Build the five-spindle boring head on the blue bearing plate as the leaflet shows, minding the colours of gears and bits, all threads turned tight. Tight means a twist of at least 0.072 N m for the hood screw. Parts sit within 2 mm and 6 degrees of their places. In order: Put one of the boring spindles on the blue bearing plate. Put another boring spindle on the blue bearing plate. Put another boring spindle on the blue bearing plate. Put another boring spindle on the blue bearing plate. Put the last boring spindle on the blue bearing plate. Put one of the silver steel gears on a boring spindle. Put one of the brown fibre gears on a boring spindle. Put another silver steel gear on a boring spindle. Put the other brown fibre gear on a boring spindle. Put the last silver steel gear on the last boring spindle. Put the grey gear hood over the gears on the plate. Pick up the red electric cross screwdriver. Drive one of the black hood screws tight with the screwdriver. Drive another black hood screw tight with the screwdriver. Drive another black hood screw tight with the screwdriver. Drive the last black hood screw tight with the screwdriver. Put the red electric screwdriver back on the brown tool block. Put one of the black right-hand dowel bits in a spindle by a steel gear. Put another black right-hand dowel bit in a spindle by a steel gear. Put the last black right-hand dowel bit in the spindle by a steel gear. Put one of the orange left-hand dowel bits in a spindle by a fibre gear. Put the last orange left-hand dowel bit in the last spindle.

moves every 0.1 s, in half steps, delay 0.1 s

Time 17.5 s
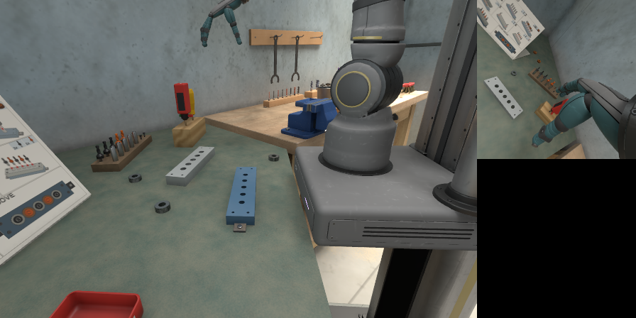C523 R487490439500600500400500509081t513490603i520589604m505590605e557451376

R477514496500502500500t500511501i500486501m500489500
R453530491t500512501i500487501m500488500
R430544488500504500500t500512500i500489500m500488500
R404562481500506500500t500511500i500489500m500488500
R385572478500508500500t500512500i500490500m500488500
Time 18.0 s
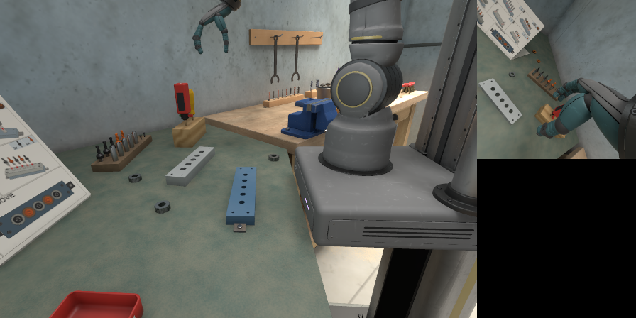C523 R478496438500600500401500511057t513504605i520572606m505575605e555451378

R375580474500508500500t500512500i500489500m500488500
R370582473501508502500t500510500i500495500m500495500
R368584472501508502500t500503500i500496500m500495500
R368586474501508502500t500503500m500497500
R368586472501508502500t500504499i500496499m500496499
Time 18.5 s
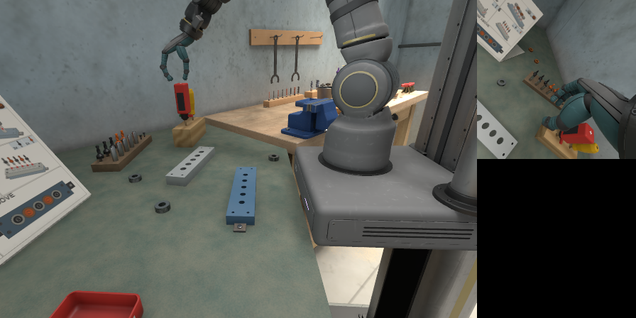C523 R454512433501600500401501516032t513517605i520561606m505563605e542455386

R368584474501510502500t500501500i500499500m500498500
R368584472501510502500t500501500
R368584474501508502500i500501500
R368584474501508502500
R374582476501508502500
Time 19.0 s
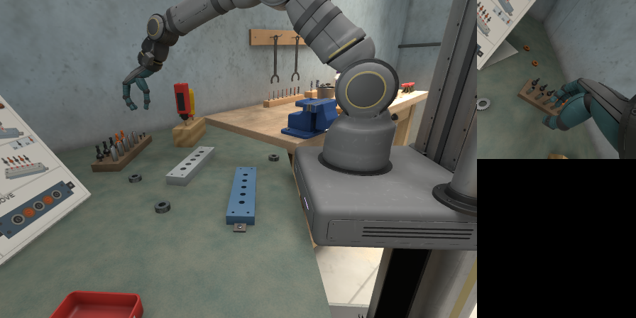C523 R422532426501600499403501523028t513519605i520559605m505559605e520468391

R389578478501508502500
R411572483501506502500
R443556487
R469540493
R488522498
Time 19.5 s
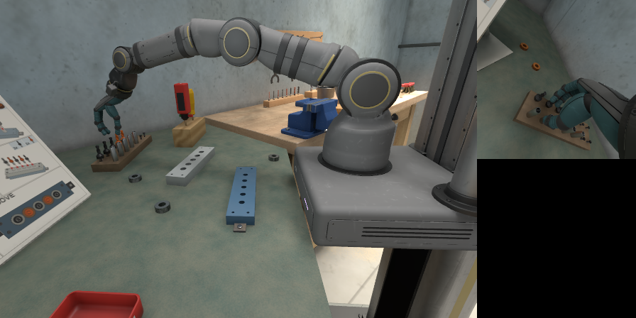C523 R401548422501600499404501528028t513519605i520559605m505559605e501493391

hold
hold
hold
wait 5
R499498503
hold
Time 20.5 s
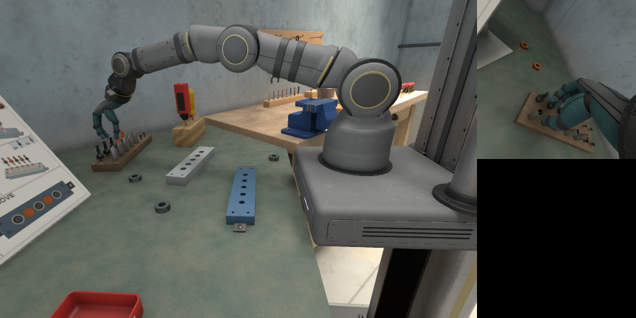C523 R400550422500600500404500528028t513519605i520559605m505559605e500496391

hold
R500498500
hold
hold
R502510499t500502500m500499500
R501522497t500508499i500497500m500496499
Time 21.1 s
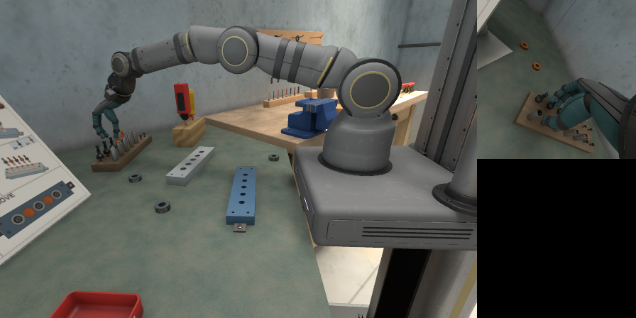C523 R400550422500600500404500528028t513519605i520559605m505559605e500497392

R502540495t500502500i500499500m500499500
R501550493t501508498i500496499m500496499
R502550495t500498500i500499500m500500501
R501540497
R500522500m500501500
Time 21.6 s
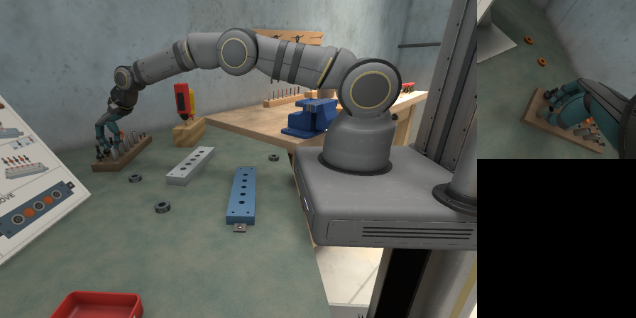C523 R400559421500600500404500528019t513525604i520556605m505556605e499498391

hold
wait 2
Rt500504500i500495500m500496500
hold
Rt500504500i500495500m500496500
Rt500504500i500495500m500496500
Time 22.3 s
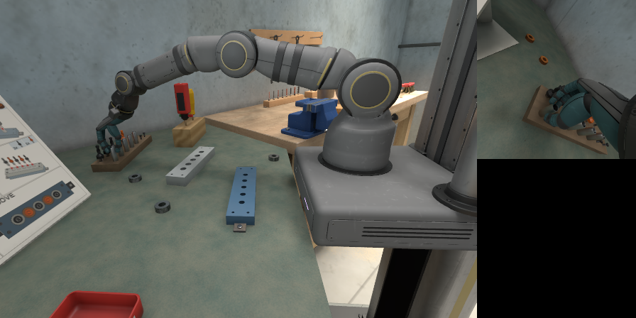C523 R400561421500600500404500528017t513524604i520553605m505554605e499499391

Ri500495500m500496500
Rt500503500i500499500m500496500
Rt500498500m500495500
Rt500502499i499497499m500500499
Rt501506499i499494499m500499499
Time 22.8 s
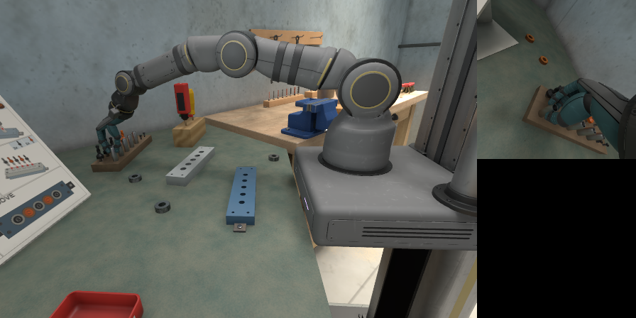C523 R400561421500600500404500528011t513526605i520551606m505549606e499499391

Rt500506499i500496499m500501500
hold
Rt501504499
Rm500499499
hold
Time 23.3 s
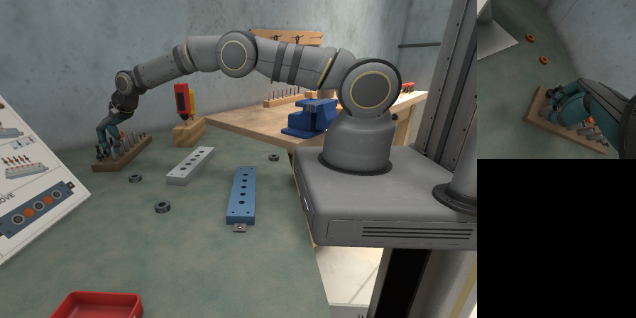C523 R400561421500600500404500528010t512527604i521550606m505550605e499499391

R500500500i499496499
Rt501504499
R500498500t501505499
R500494500
R500490500
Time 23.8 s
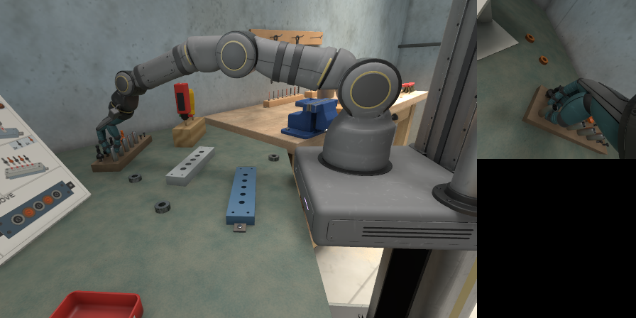C523 R400561421500600500404500528010t512527604i521550606m505549605e499499391

R500484500
R501478502
R501472502i498495498m500499500
R501468502
R500466500t502506498
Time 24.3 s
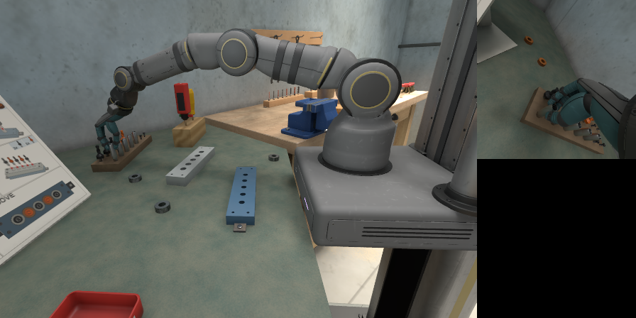C523 R400558421500600500404500528010t512527604i521550606m505549605e499498391

R512472497500496500500
R531482492500488500500
R560492484500476500500
R589496474500462500500
R616498466500452500500
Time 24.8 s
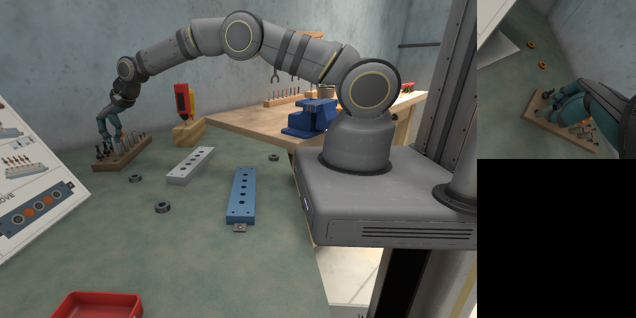C523 R405553420500600500402500522009t513527604i520550606m505549605e503489391

R632496459500444500500
R641496455499438498500
R643496454499436498500
R644496456499436498500
R644498456497436499500
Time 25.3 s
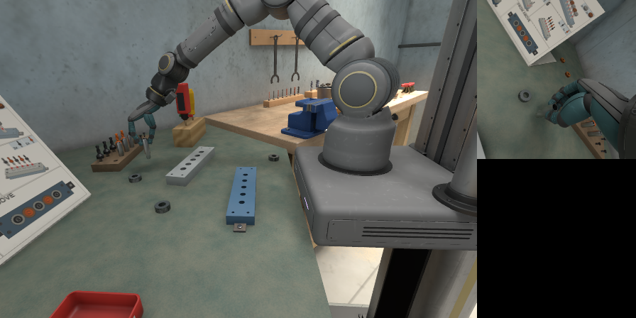C523 R430552412500600501401500485009t513527604i520550606m505549605e525469401

R644498456497436499500
R644498456497436499500
R644496456499438498500
R644496456498438496500
R642498457498438496500
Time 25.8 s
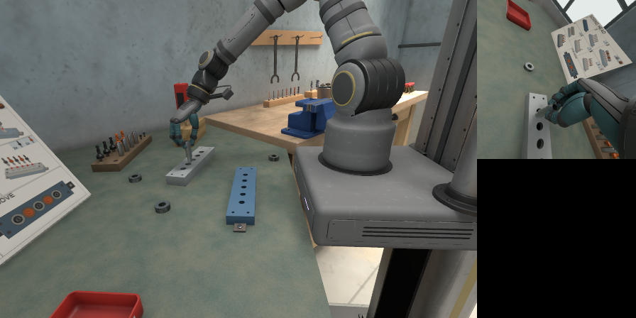C523 R465552401499600501422500437009t513527604i520550606m505549605e545460403

R639498458497438497500
R625502462497442499500
R606506467497450499500
R576514475497462499500
R546518485
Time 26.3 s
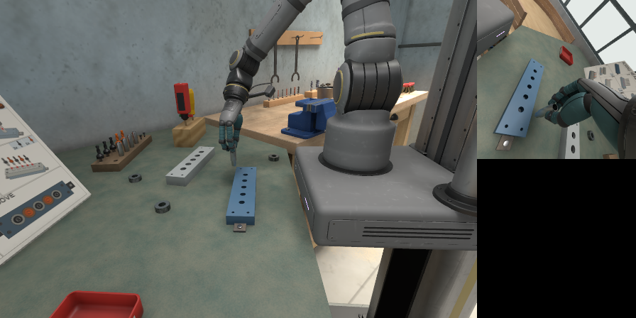C523 R494553392499600501456500410009t513527604i520550606m505549605e555453390

R523516493t500506499
R508508499499498498500
hold
hold
hold
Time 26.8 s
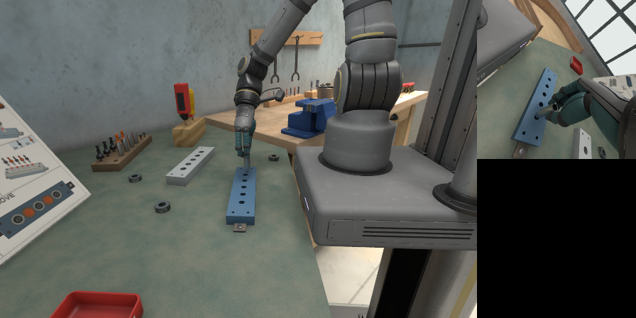C523 R501556390500600500465500406009t512527604i520550606m505549605e555453389

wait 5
R498500501
hold
hold
R498500501
hold
hold
R497504503
R496508506
R493510505
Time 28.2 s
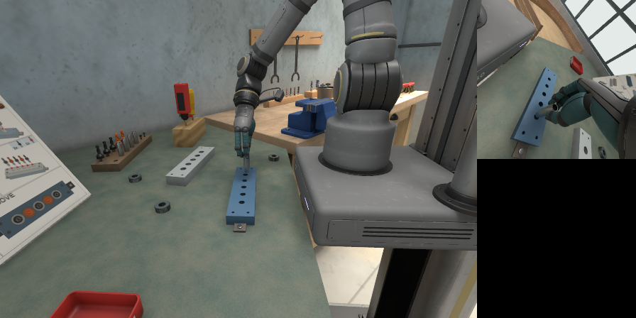C523 R500556390500600500465500406009t512528605i520550606m505549605e555453390

R492508501
R493508499
R495508498
R497508499t502506498
R497508499
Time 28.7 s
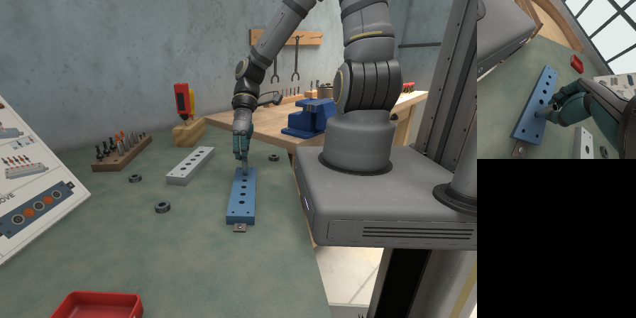C523 R499558390500600500465500406009t512528605i520550606m505549605e555455394

R498506501
R501506502
hold
hold
R498500501
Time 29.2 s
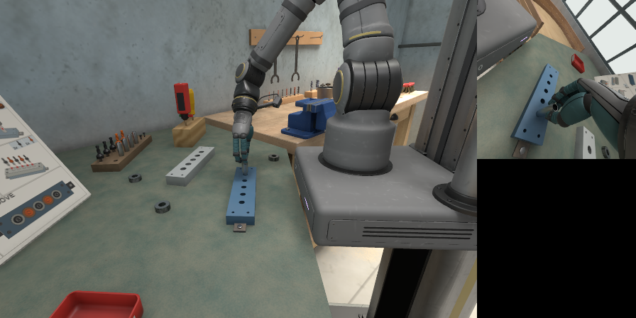C523 R499560390500600500465500406009t512528604i520550606m505549605e555456396

hold
hold
hold
R500504500
R500508500
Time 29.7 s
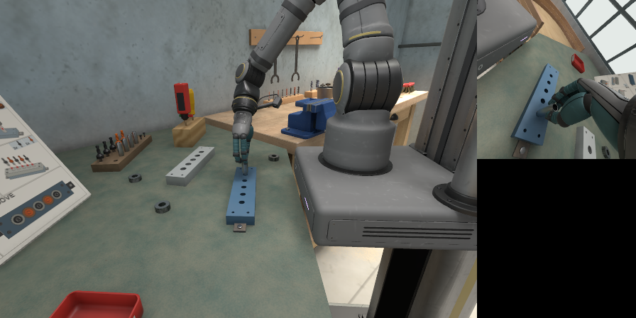C523 R499560390500600500465500406009t512528604i520550606m505549605e555456396

R500510500
R500510500
hold
hold
hold
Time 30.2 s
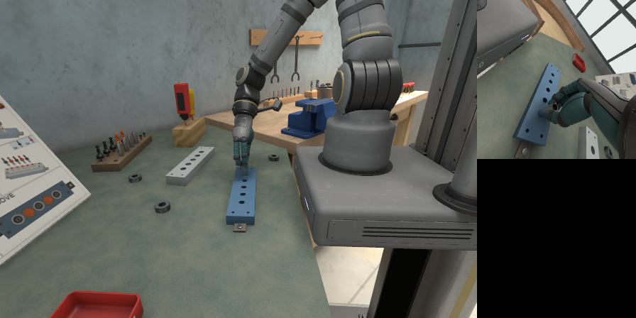C523 R499562390500600500465500406009t512528604i520550606m505549605e554457399

R498500501t501505499i500496499
Rt500502500i500499500
Rt500499500i500501500m500501500
Rt500499500i499501500m500502500
R500500500t500498500i499502500m500503500
Rt500497500i500503500m500503500
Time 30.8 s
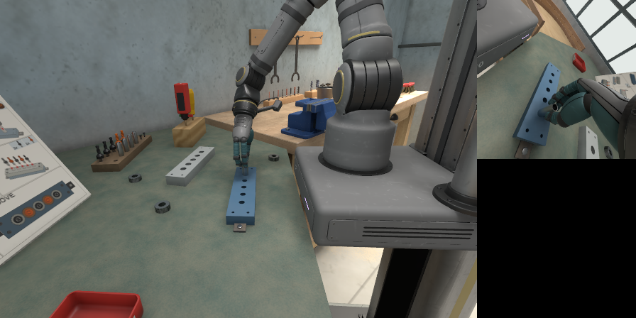C523 R499562390500600500465500406012t512526605i520552606m505550605e554457399

Rt500494500i500507500m500507500
Rt500494500i500507500m500508501
hold
Rt501498500m500503500
hold
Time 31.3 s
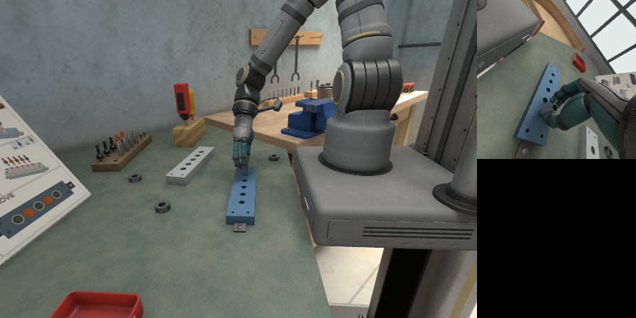C523 R499562390500600500465500406026t512520605i520559606m505558605e554457399

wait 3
R494492502
R485482506500502500500
R467476514500514500500
R446474522500528500500
R415478535500546500500
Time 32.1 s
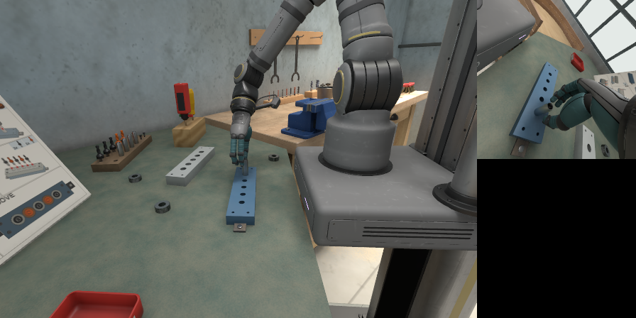C523 R498560391500600500464500407028t513519605i520560606m505559605e554456397

R390480547500558500500
R371482555500568500500
R364482558500570500500
R362482559501572502500
R359482558501572502500
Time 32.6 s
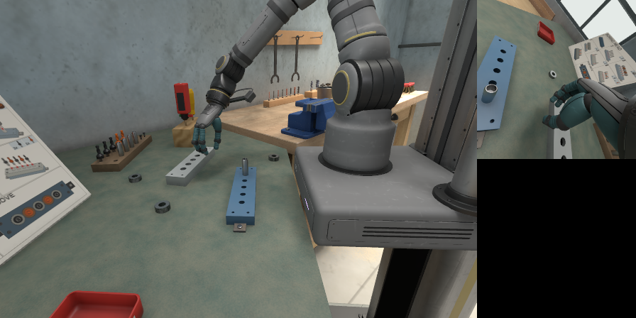C523 R474555401501600500428501431028t513519605i520560606m505559605e548459402

R360482560501572502500
R359482558501572502500
R360482560503572501500
R359482558503572503500
R360482560503572503500
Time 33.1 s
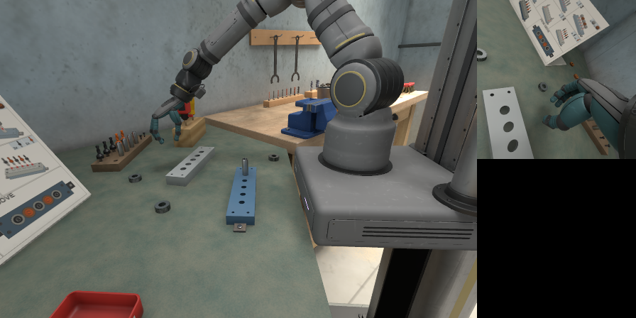C523 R443551414502600499402501478028t513519605i520560606m505559605e532465402

R362482559503572501500
R366482557503570501500
R371484555503568501500
R391490545503558503500
R415498535503548503500
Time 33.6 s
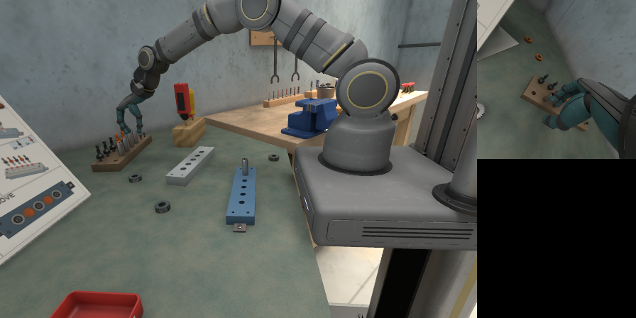C523 R414547427501600498405502531028t513519605i520560606m505559605e508480392

R442508522503530503500
R465516514
R483516507e486596523
hold
R499504503
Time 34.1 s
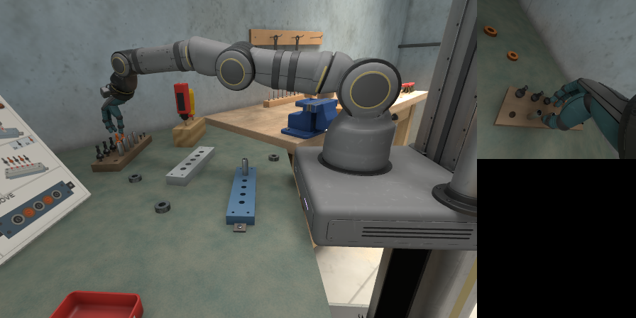C523 R401549431500600500414501551028t513519605i520560606m505559605e498507394

hold
hold
hold
hold
R499508498t500502500i500497499e498484494
R500522496t500506499i500495499m500498500
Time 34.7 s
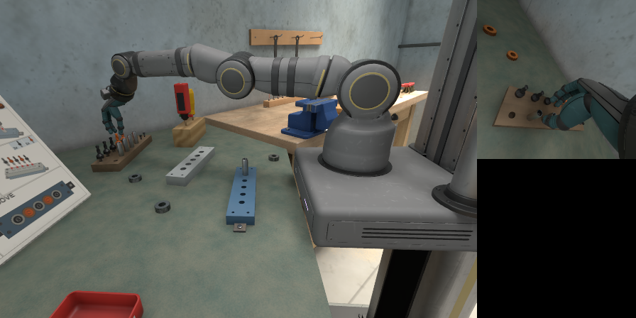C523 R401550432500600500414500551028t513519605i520560606m505559605e498510394

R501540493t500502500i500498500
R502552495500502500500t500503500i500499500
R500550496t500499500i500501500
R501540497
R500522500
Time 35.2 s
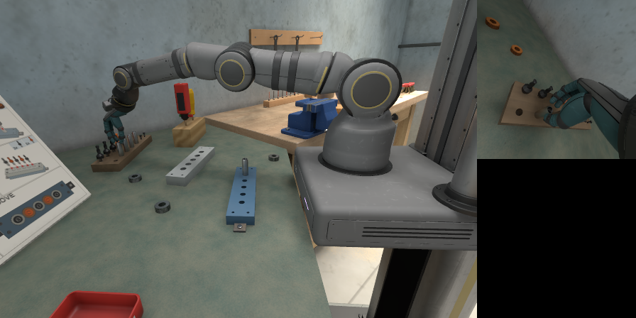C523 R401558431500600500415500552021t513523604i520556605m505557605e498506392

hold
hold
hold
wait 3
R502498499
hold
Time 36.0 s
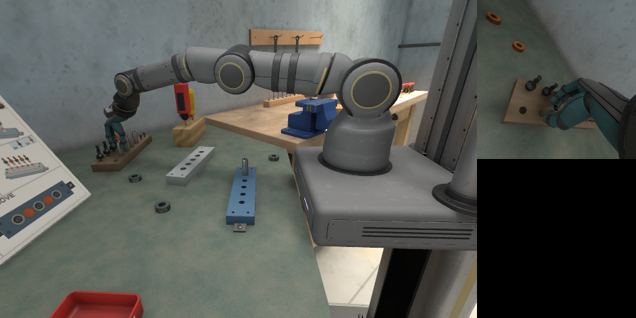C523 R401561430500600500415500552023t513522604i520557605m505557605e497507392

R502498499
hold
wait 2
Rt500504500i500495500m500496500
hold
Rt500504500m500495500
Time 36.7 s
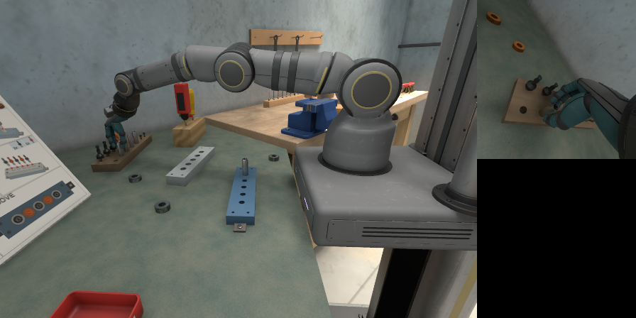C523 R401561430500600500415500552021t513523604i520556605m505557605e498506391

Rt500503500i500495500m500495500
Rt500503500i500495500m500495500
Rt500503500i500495500m500495500
Rt500499500i500500499m500497500
Rt500504499i500498499m500499499
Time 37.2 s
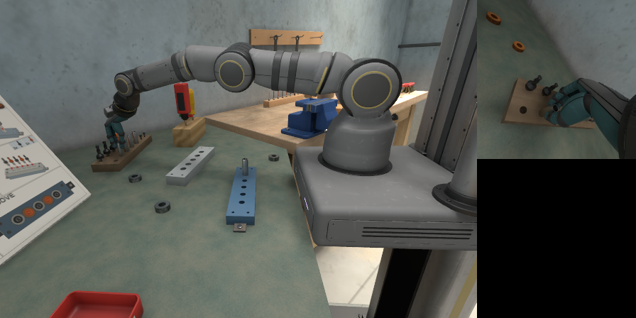C523 R401561430500600500415500552011t513526605i520550606m505550605e498506391

Rt500507498i500497499m500499499
Rt500505499i500498500m500500499
Ri499497499m500498499
hold
Rt501504499
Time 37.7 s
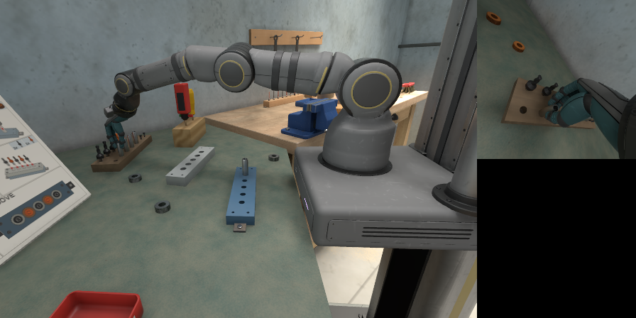C523 R401561430500600500415500552010t513527604i520550605m505550605e498506391

hold
hold
R501496502t501505498
R501492502
R500486500
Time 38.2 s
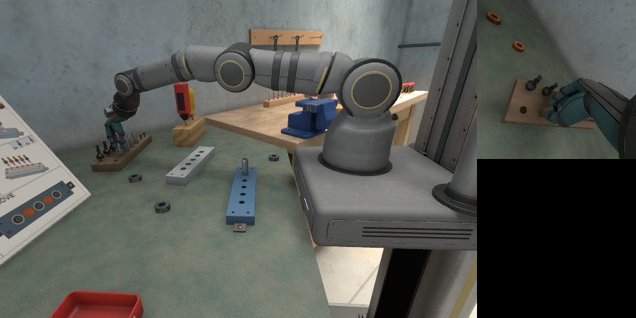C523 R401561430500600500415500552010t513527604i520549605m505549605e498506391

R500480500t500505499
R500476500
R503472501m500497499
R503468501t501506499
R504466498500498500500
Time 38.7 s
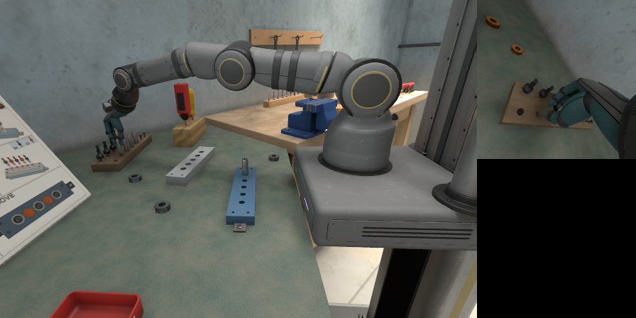C523 R401557430500600500415500552010t513527604i520549605m505549605e498505391

R516476491500488500500
R537488480500478500500i500496499
R567494464500462500500
R592496449500448500500
R610498437499436498500
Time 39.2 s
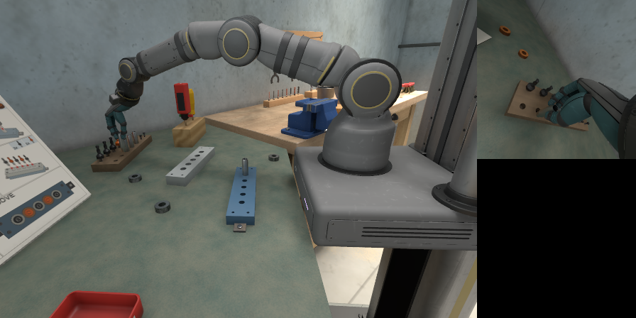C523 R406553428500600500409500542009t513527604i520549605m506549605e502490390

R621498431499428498500
R626496427499424498500
R627496426499422498500
R627496426497422499500
R626498427497422499500
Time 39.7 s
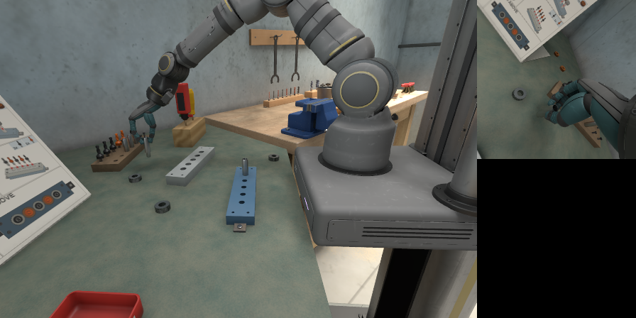C523 R432552413500600501400500490009t513527604i521549605m506549605e524468398

R626498429497422499500
R626498429497422499500
R626496429497424497500
R626496429497424497500
R626498429497424497500
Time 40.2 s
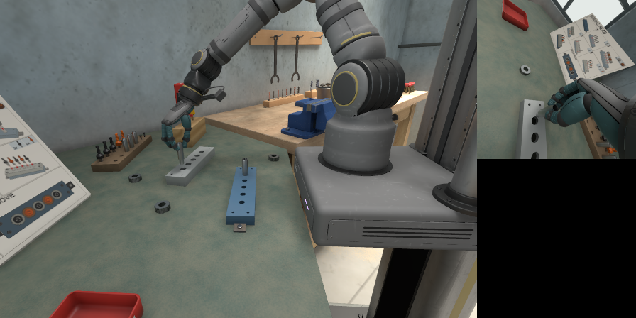C523 R457552398499600501419500441009t513527604i521549605m506549605e542461403

R626498429497422499500
R621498431497424499500e537478463
R612498435499426498500e528480458
R593504447498438496500e517486467
R570510460498454496500
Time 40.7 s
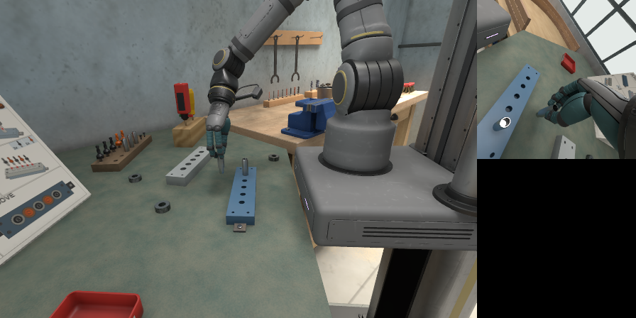C523 R487552381499600501470501405009t513527604i521549605m506549605e552455395

R544514475497474497500
R524516486497488499500
R510512494
hold
hold
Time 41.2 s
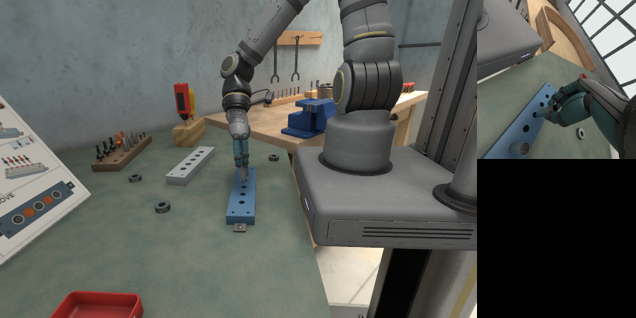C523 R498555375500600500491500400009t513527604i521549605m506549605e553454392

hold
Rt501507498
hold
hold
hold
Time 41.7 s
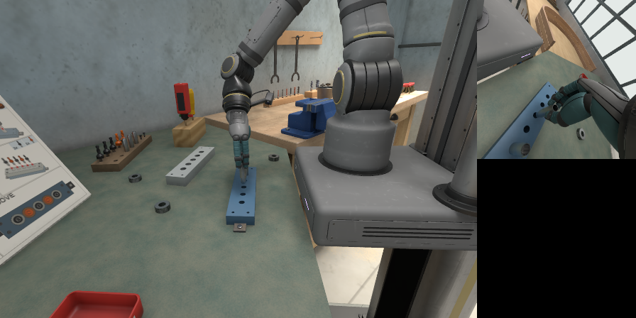C523 R498555374500600500491500400009t513528604i521549605m506549605e553454393

hold
hold
R496500502
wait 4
R503502503
R505506502
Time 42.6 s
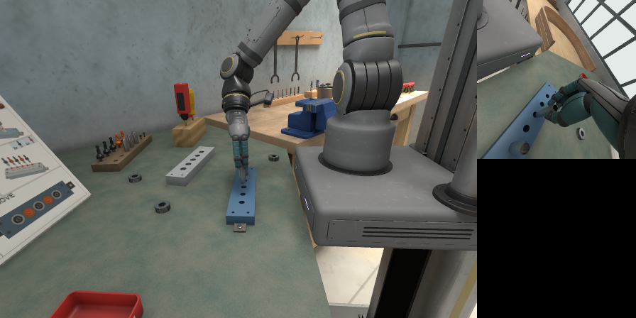C523 R498555375500600500491500400009t513528604i521549605m506549605e553455393

R504508500
R499510498
R497508497
R495508498
R497508499
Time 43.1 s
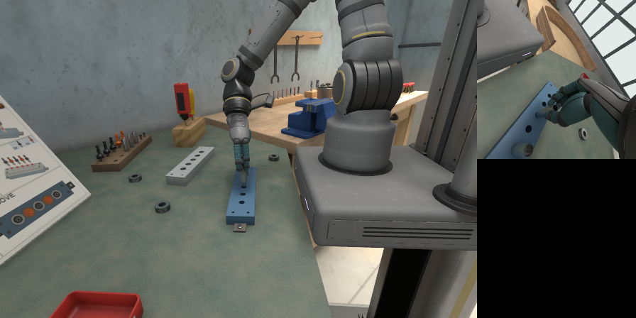C523 R498557374500600500491500400009t513528604i521549605m506549605e552455395

R498508501
R500506500
R501506502
hold
hold
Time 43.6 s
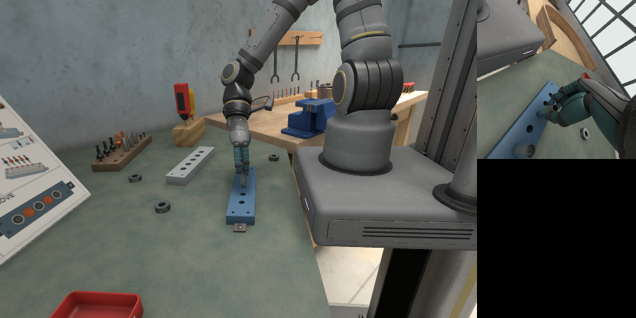C523 R498559374500600500491500400009t513528604i521549605m506549605e552456397

R498500501
hold
hold
Rt502507498
hold
